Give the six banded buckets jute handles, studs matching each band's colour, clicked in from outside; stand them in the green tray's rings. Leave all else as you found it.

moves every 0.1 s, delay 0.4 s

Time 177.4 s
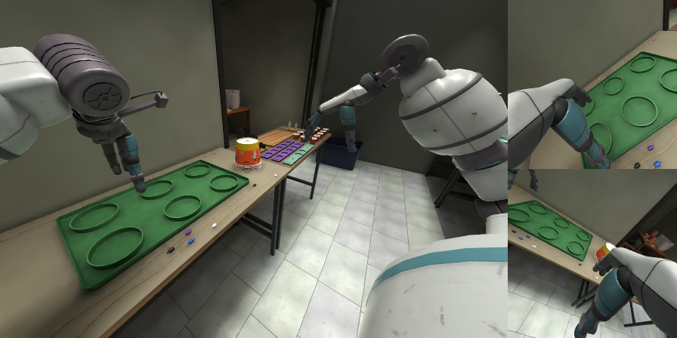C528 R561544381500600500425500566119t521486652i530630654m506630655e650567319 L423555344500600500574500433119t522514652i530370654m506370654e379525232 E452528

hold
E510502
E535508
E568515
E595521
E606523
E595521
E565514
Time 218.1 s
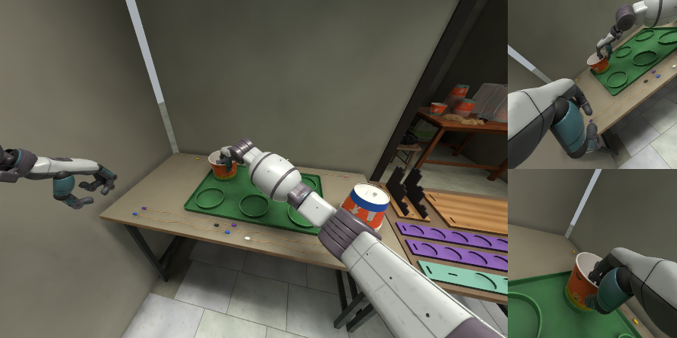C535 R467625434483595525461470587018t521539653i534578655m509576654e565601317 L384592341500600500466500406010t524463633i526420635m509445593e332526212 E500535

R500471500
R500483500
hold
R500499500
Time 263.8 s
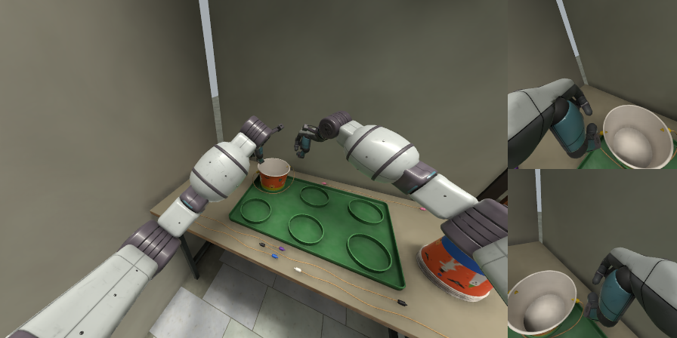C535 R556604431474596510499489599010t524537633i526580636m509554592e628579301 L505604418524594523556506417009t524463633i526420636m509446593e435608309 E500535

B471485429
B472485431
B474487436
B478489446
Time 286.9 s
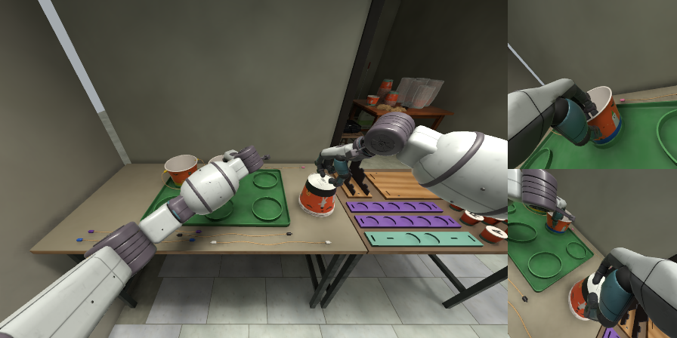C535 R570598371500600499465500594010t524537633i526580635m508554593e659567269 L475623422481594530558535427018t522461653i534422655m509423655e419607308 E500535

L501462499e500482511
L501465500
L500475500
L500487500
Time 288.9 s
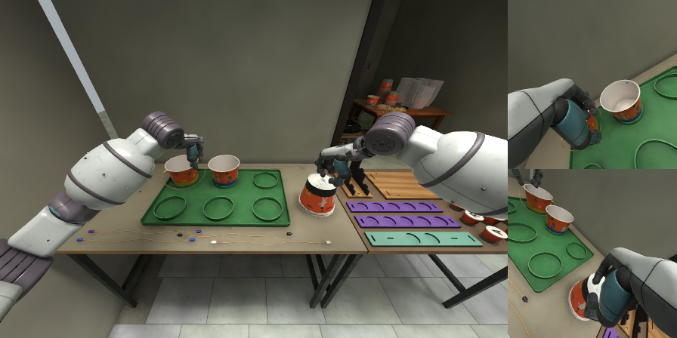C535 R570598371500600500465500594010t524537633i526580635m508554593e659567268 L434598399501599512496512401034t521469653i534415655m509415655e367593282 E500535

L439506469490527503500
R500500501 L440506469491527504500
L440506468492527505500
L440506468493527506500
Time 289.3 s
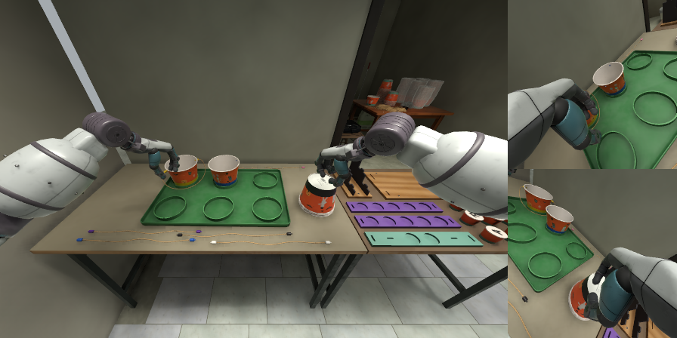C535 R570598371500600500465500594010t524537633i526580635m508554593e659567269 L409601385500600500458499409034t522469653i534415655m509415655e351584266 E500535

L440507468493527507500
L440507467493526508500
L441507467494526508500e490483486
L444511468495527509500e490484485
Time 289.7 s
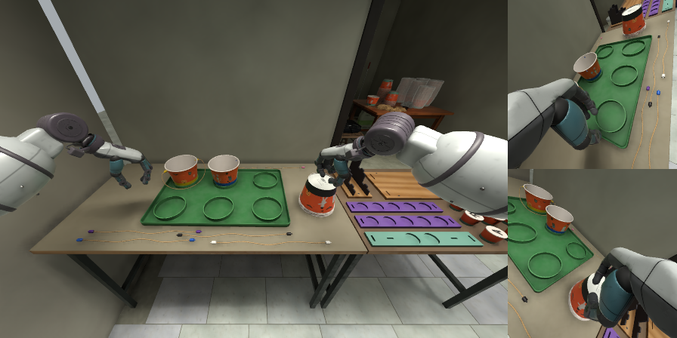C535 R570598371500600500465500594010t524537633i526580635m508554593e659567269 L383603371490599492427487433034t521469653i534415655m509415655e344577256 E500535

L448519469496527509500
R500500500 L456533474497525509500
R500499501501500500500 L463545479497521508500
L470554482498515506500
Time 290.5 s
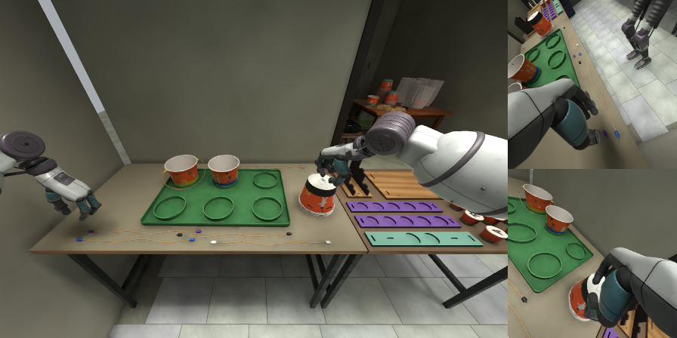C535 R570597371500600500465500594010t524537633i526580635m508554593e659567268 L342624348464593499407464496034t521469653i534415655m509415655e338570242 E500535

hold
hold
hold
L499503500
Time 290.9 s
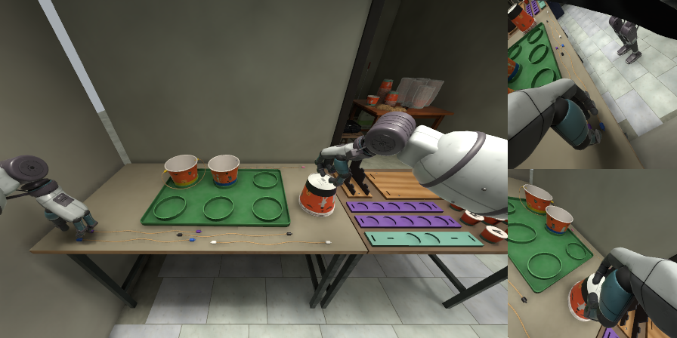C535 R570597371500600500465500594010t524537633i526580635m508554593e659567268 L336637345463593500407463500034t521469653i534415655m509415655e337572239 E500535

L498507500
L497512500499499500500
L496515500499498500500
L497513500500498500500
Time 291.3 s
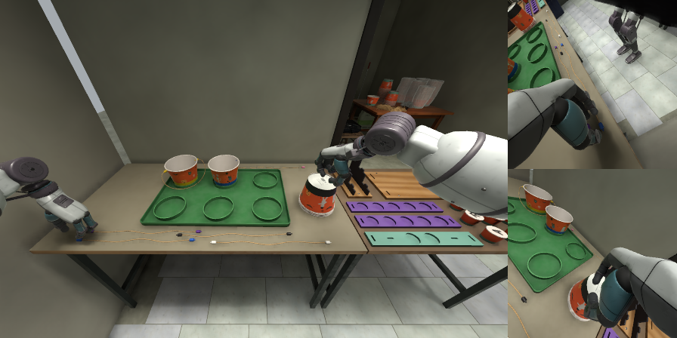C535 R570597371500600500465500594010t524537633i526580635m508554593e659567268 L336637345462593500407462499034t521469653i534415655m509415655e337572239 E500535

L498509500
L499504500
hold
hold
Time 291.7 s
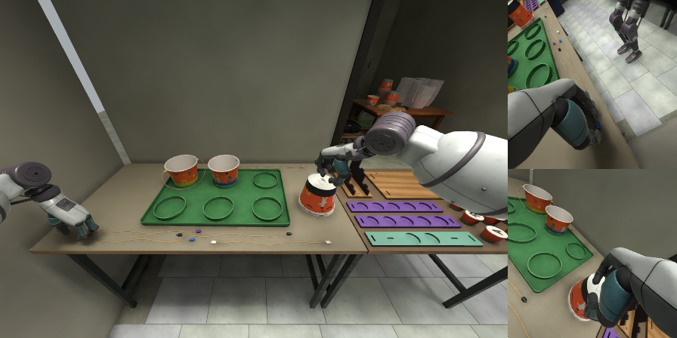C535 R570597371500600500465500594010t524537633i526580635m508554593e659567268 L334642344463593498407463498034t521469653i534415655m509415655e338574240 E500535

L500500500
L500503500
L500505500
L500506500
L500505500
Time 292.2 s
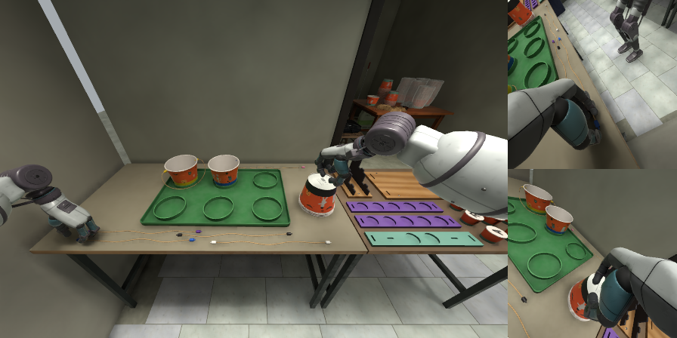C535 R570597371500600500465500594010t524537633i526580635m508554593e659567268 L334644345462593499407462498034t521469653i534415655m509415655e338574240 E500535

L500506500
L500506500
L500506500
L499500500i500498500
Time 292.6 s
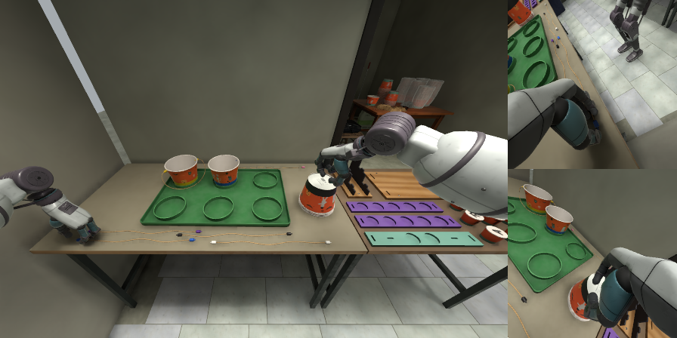C535 R570597371500600500465500594010t524537633i526580635m508554593e659567268 L334646345463593499407463498034t521469653i534415655m509415655e338575240 E500535

L499499500
hold
hold
hold
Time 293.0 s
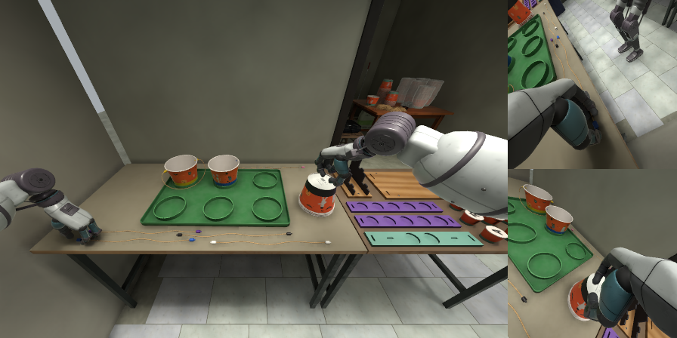C535 R569597371500600500465500594010t524537633i526580635m508554593e659567269 L334647345463593499407463498033t521469653i534417655m509415655e338575240 E500535

hold
L497500500
L494500499
L488500499500499500500
L483500499
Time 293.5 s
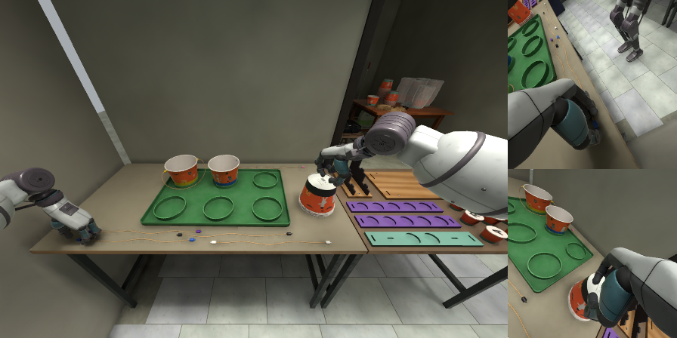C535 R569597371500600500465500594010t524537633i526580635m508554593e659567268 L334646345463593499407463498034t521469653i534415655m509415655e338575240 E500535

L476500500
L473499500
L475499501
L481497501
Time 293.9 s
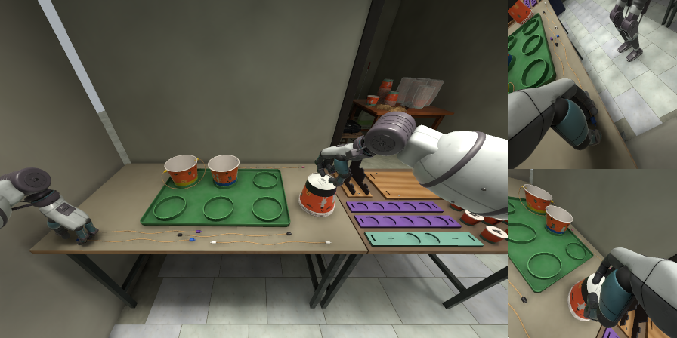C535 R570597371500600500465500594010t524537633i526580635m508554593e659567268 L329646344463593498407463497034t521469653i534415655m509415655e338575240 E500535

L491491500
L499483500
L504472500
L505465500
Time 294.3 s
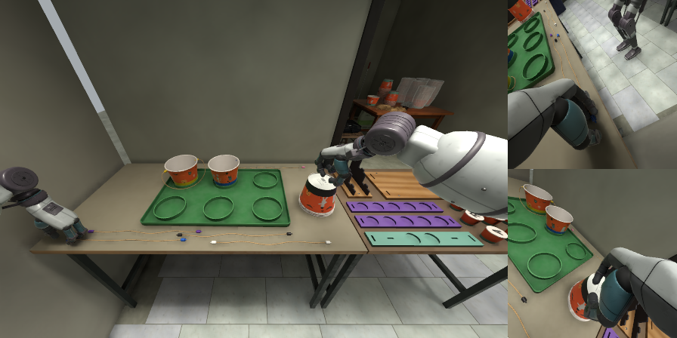C535 R570597371500600500465500594010t524537633i526580635m508554593e659567268 L319646344463593498407463497034t521469653i534415655m509415655e339575242 E500535

L503467500
L501476500500500500500
L500487500
hold
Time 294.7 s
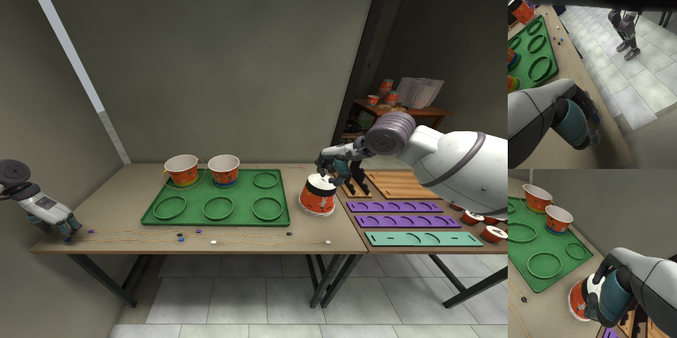C535 R570597371500600500465500594010t524537633i526580635m508554593e659567268 L320635344462593499407462497034t521469653i534415655m509415655e338572241 E500535

hold
hold
hold
Lt500501501i500498501m500501499
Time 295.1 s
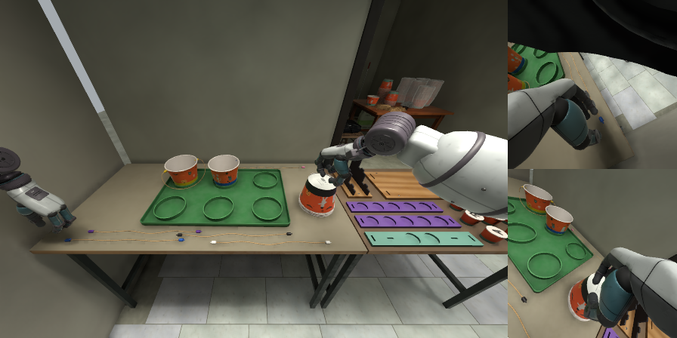C535 R570597371500600500465500594010t524537633i526580635m508554593e659567268 L320628344462593499407462497034t521469653i534415655m509415655e337570241 E500535

Lt500510502i498487503m499511493
Lt500526502i494473502m498526473
Lt500537499i490464498m499528454
Lt500534497i491470496m499516452
Lt500522497i493481496m501507466
Lt500510498i496492498m501501485
Li498498499m501502493
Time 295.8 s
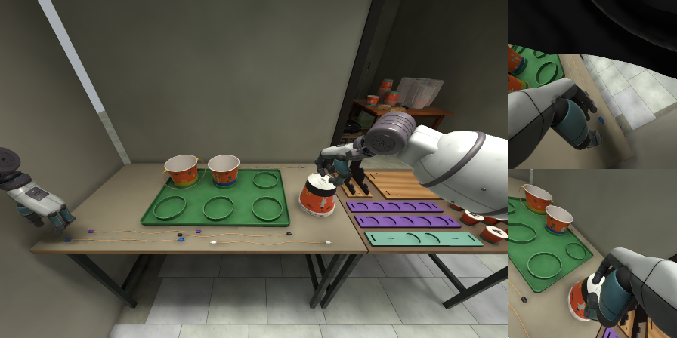C535 R570597371500600500465500594010t524537633i526580635m508554593e659567268 L320628344462593499407462497050t521485656i531396658m509434638e337570241 E500535

hold
Lm500500498
hold
hold
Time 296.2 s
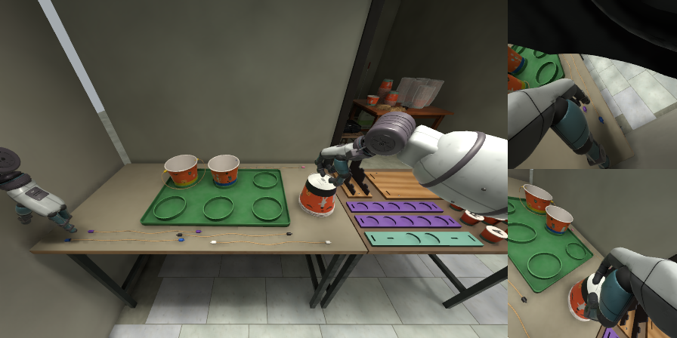C535 R570597371500600500465500594010t524537633i526580635m508554593e659567268 L320628344462593499407462497084t521513652i522371653m508445595e337570241 E500535

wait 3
L500501500500503499500t500493501i500509502
R500500500500499500500 L501503500499506499500t500490501i500513502
R500500500500498500500 L502506500497510498500t500488501i500515501
R500500500500498500500 L502508501496515497500t500489500i500512500
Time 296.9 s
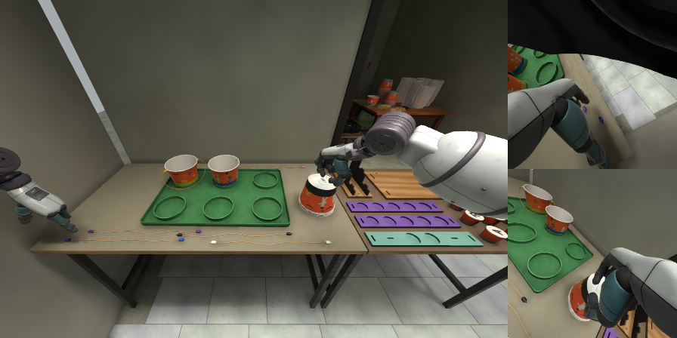C535 R570597371500600500465500594010t524537633i526580635m508554593e659567268 L320628344462593499407462497085t521513652i522370653m508446593e337570241 E500535

R500500500500498500500 L502509501495518496500t500489500i500510500
R500500500500498500500 L502510500495519496500t500489500i500510498
R500500500500498500500 L502510501495519496500t500490499i500511493
R500500500500497500500 L502510500494519497500t501489493i502511487e508504518
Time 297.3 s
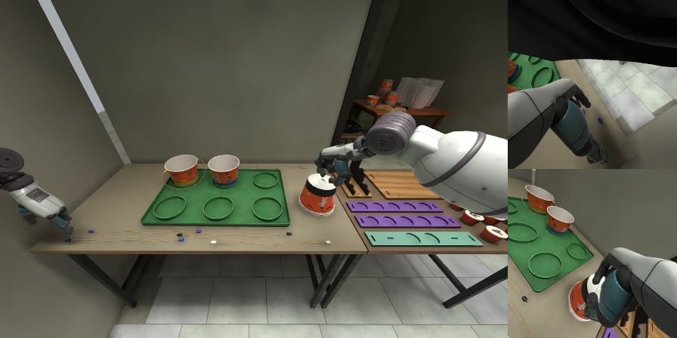C535 R570597371500600500463500593010t524537633i526580635m508554593e659567268 L321631344465594501407466512064t522501653i522387654m508446593e339572245 E500535

R500500500500497500500 L503510501494519497500t502489486i503510484
R500501500500498500500 L503510501494518498500t502489482i502509487
R500501500500498500500 L503510501493518498500i502509493e508500517
R500500500500497500500 L502509501493519499500t500493493i501510498e505491516
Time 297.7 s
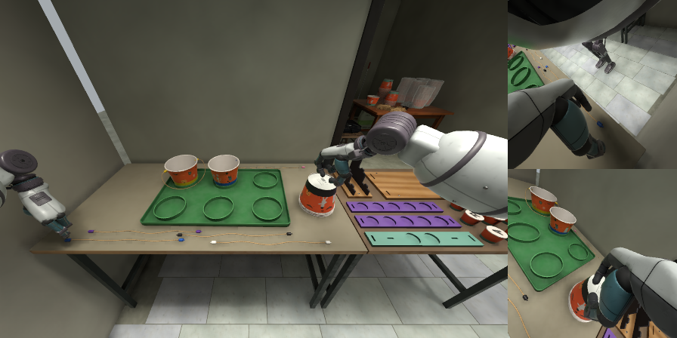C535 R569597371500600500460500592010t524537633i526580635m508554593e659567268 L322635344472596503413473540043t522487652i522402648m508446593e342575252 E500535

R500500500500497500500 L502510501494519499500t500492497i501505500e503488515
R500500500500498500500 L503510500494519499500t500490499i500505500e503489513
R500500500500498500500 L503510500493519500500i501504500e505493513
R500499501500498500500 L503510501493519501500t500498500e505493513
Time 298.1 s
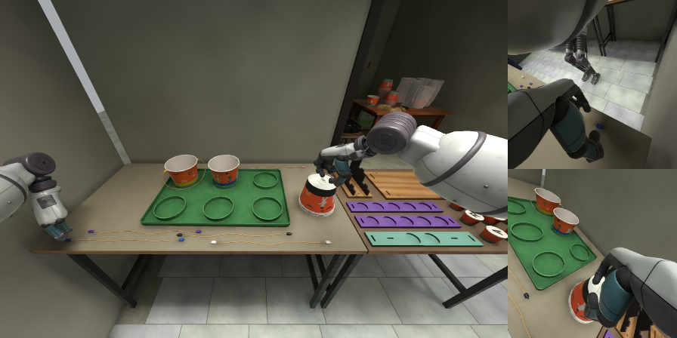C535 R569597371500600500456500590010t524537633i526580635m508554593e660567268 L323639345476597502427481565026t524476634i525413635m508446593e345575259 E500535

R500501500500497500500 L503511501494519501500t501500500e504493512
R500500500500497500500 L503510501494519501500t501499500i500501500e503492510
R501500500500498500500 L504510500494517501500t500497500e504495509
R500500500499498500500 L504511500495514501500t500499499i500502499e503496508
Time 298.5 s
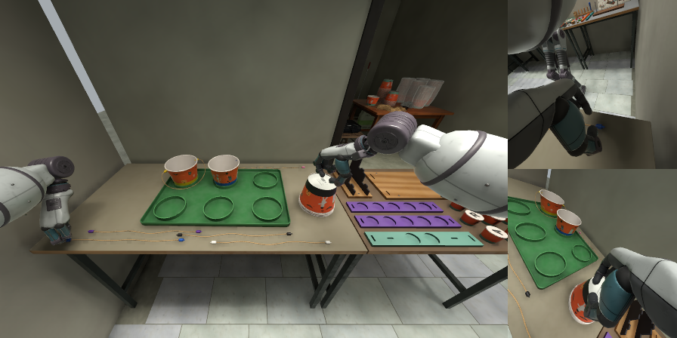C535 R569597371500600500453500589010t524537633i526580635m508554593e659567268 L324644345477597499448488585013t524466633i526419635m508446593e347571265 E500535

L503510501497509501500t500495498i501506498m500500497
R500501500500499501500 L502509500498505501500t500498500i499500500m501500500
R500500500 L501504500t500497499i500502499m500500499
Lt499500501i499497501m500500502
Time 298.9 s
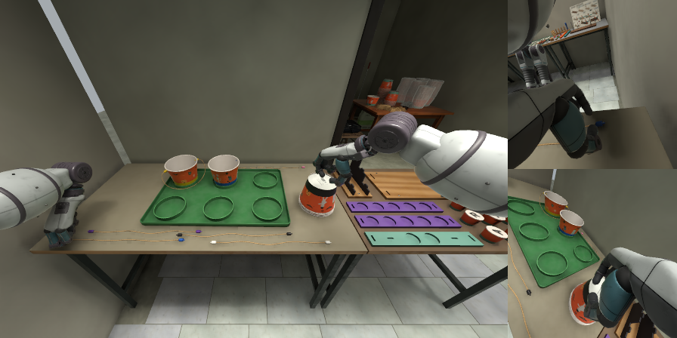C535 R570597371500600500450500587010t524537633i526580635m508554593e659567268 L325648345475597497471495596012t524465633i526420635m508446593e348568269 E500535

Lt500501501
Lt500501501
L500501500
L498502500
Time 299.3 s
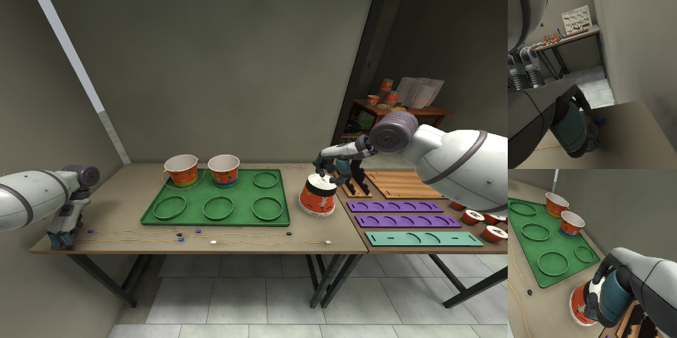C535 R569597371500600500449500586010t524537633i526580635m508554593e660567268 L326650345474597497476497597008t524462632i526422634m509446592e349569269 E500535

L496502499500499499500
L495502499
L495503499500499500500
L495504499500498500500
L496504499
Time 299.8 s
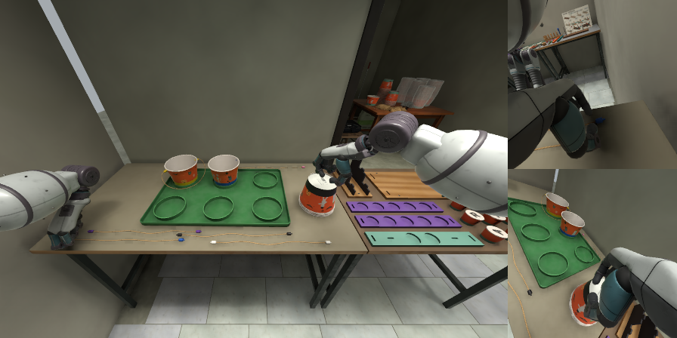C535 R569597371500600500449500586010t524537633i526580635m508554593e660567268 L326651345474597497476497597009t524463633i526421635m509446593e349569269 E500535

L497504500
L499504500
L500505500
L500505501
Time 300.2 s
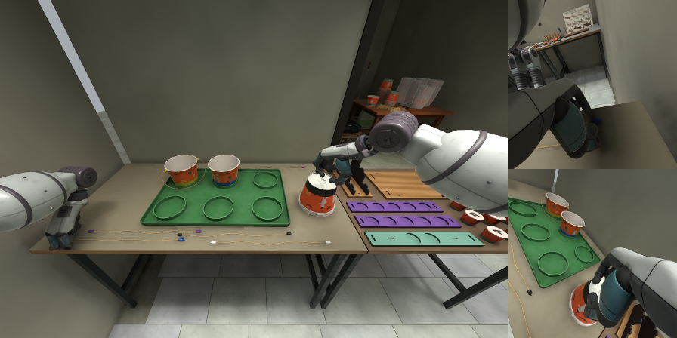C535 R569597371500600500450500586010t524537633i526580635m508554593e660567268 L323652344475597496473497596009t524463633i526421635m509446593e349570270 E500535

L500505501
L500500500
hold
hold
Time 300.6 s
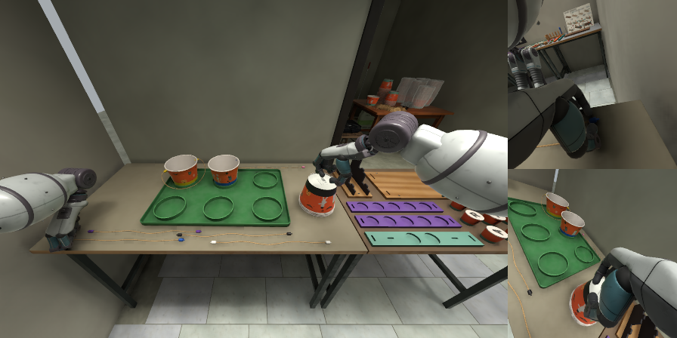C535 R569597371500600500450500586010t524537633i526580635m508554593e660567268 L323654344475597496473497596009t524463633i526421635m509446593e350570270 E500535

hold
hold
hold
Lt499497500i500503500
